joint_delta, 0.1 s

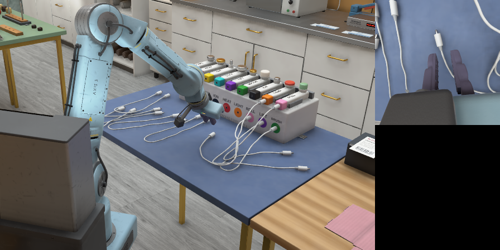R joints -5 17 -45 122 46 25 -61, 477 -251 80, 48 -23 -85, -42 -91 0, 19. Torso joints 343. Camera -834 -489 706, 88 20 -44, 24 -97 2

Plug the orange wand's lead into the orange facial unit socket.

R497497503508505492501500
